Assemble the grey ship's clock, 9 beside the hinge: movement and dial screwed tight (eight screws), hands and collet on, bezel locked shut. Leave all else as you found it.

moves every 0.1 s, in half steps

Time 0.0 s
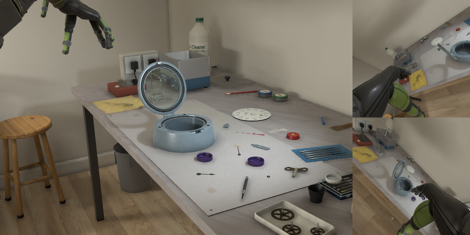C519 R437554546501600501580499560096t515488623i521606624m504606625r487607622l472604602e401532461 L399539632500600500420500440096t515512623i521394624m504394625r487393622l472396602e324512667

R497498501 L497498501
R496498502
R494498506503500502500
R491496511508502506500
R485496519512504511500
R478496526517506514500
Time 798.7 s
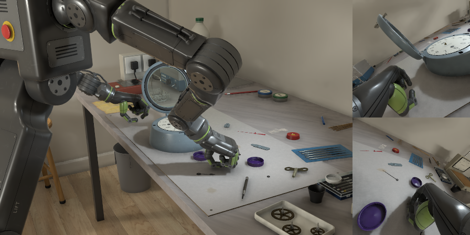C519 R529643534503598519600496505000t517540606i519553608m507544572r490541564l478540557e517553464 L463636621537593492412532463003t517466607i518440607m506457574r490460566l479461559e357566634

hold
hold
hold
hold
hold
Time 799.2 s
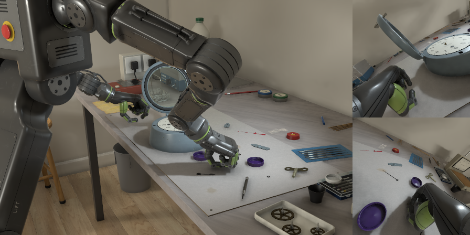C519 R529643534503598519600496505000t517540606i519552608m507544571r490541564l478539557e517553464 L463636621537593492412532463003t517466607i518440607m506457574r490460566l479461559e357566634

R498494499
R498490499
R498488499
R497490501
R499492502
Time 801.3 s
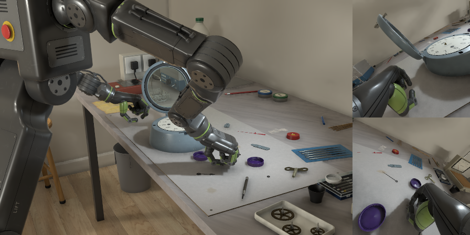C519 R529641534503598519600496505000t517540607i519552608m507544569r490541561l479540555e517552463 L463636621537593492412532463003t517466607i518440607m506457574r490460566l479461559e357566634

R498498499501498498500
R502498494503488499500
R504498491503476502500
R505496489503468502500
R505496489503468499500
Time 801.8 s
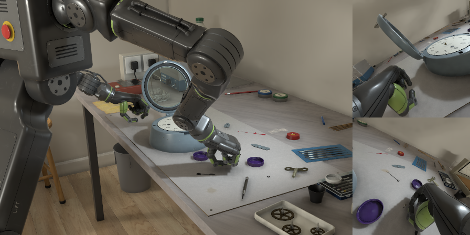C519 R530641533499598522598496520000t517540607i519552608m507544568r490541561l479540555e518547460 L463636621537593492412532463003t517466607i518440607m506457574r490460566l479461559e357566634

R506496487503468499500
R507496490503468502500
R507498490503468502500
R505498489504470501500
R504502491503478499500
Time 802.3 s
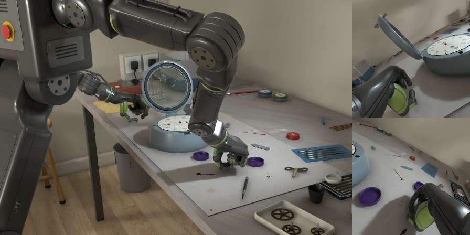C519 R532641530492597523588496548000t517540607i519552608m507544568r490541561l479540555e517539457 L463636621537593492412532463003t517466607i518440607m506457574r490460566l479461559e357566634

R501504496502488501500
R498506499
R498504499
R497502501
hold
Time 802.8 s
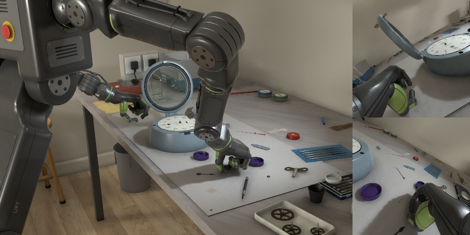C519 R532643530490597523585496553000t517540607i519552608m507544568r490541561l479540555e517540456 L463636621537593492412532463003t517466607i518440607m506457574r490460566l479461559e357566634

hold
hold
Rt500502499i500498499
Rt500499500i500499500
Rt500498500i500502500
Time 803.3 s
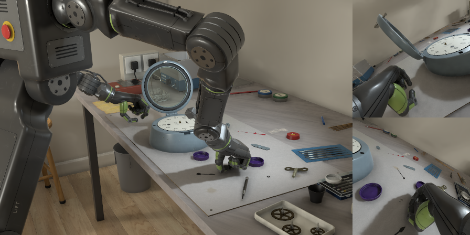C519 R532643530490597523585496553000t517539607i519552609m507544568r490541561l479540555e517540457 L463636621537593492412532463003t517466607i518440607m506457574r490460566l479461559e357566634

Rt500495500i499508500m500500503r500500502l500500502
Rm500500504r500499503
Rm500500504r500499503
Ri499501499m499500503r500500502l500500502
Ri500500499r500500502
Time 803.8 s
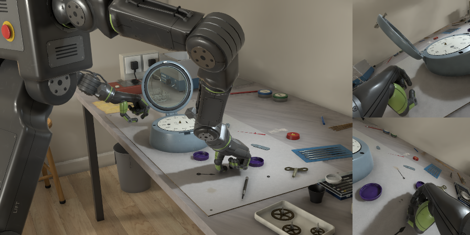C519 R532643530490597523585496553002t517535607i518560608m506544573r490540564l478540557e517540457 L463636621537593492412532463003t517466607i518440607m506457574r490460566l479461559e357566634

Rr500500502
Rm500500501l500499501
hold
hold
R498494499l501500501
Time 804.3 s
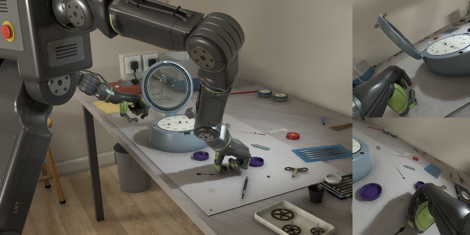C519 R532643530490597523585496553002t517534607i518560608m506544574r490540566l478539559e517540457 L463636621537593492412532463003t517466607i518440607m506457574r490460566l479461559e357566634

R498490499
R494488498
R489490498
R489494498
hold
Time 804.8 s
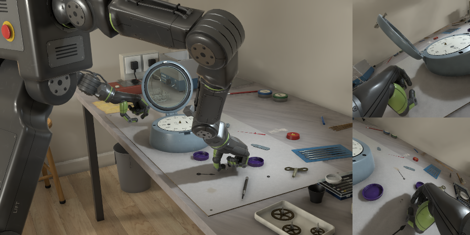C519 R531641529490597523585496553003t517534607i518560608m506544574r490540566l479540560e517538456 L463636621537593492412532463003t517466607i518440607m506457574r490460566l479461559e357566634

hold
hold
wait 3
R498498499500486500500
R498498499500474500500
R498496499500480500500
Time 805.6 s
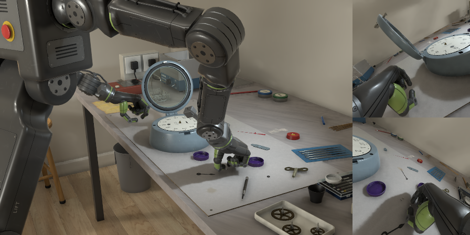C519 R531641529487597522578496562003t517534607i518560608m506544574r490540566l479540560e517537456 L463636621537593492412532463003t517466607i518440607m506457574r490460566l479461559e357566634

hold
hold
hold
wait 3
R503502499498510499500
R506504499498518499500
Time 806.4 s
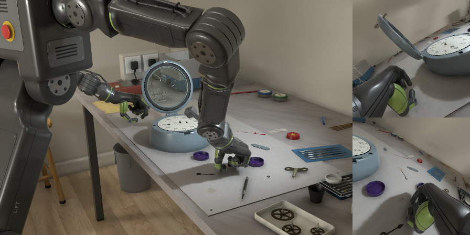C519 R531642529488597522581496559003t517534607i518560608m506544574r490540566l479540560e517537456 L463636621537593492412532463003t517466607i518440607m506457574r490460566l479461559e357566634

R502502501501514498500
hold
hold
R498498499
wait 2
R499500502
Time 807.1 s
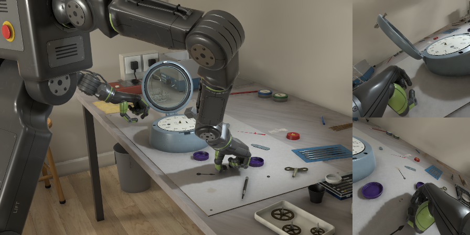C519 R532642529490597523583496556003t517534607i518560608m506544574r490540566l479540560e517539456 L463636621537593492412532463003t517466607i518440607m506457574r490460566l479461559e357566634

hold
R498500499
R498500499
R497502501
hold
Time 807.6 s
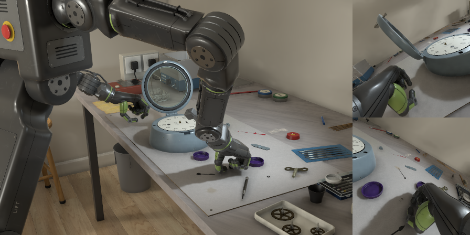C519 R532643529490597523583496556002t517535606i518560608m506544574r490540566l479540560e517539456 L463636621537593492412532463003t517466607i518440607m506457574r490460566l479461559e357566634

R498498499
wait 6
R497496501
hold
hold
hold
hold
hold
R497498498
hold
hold
R497496501
hold
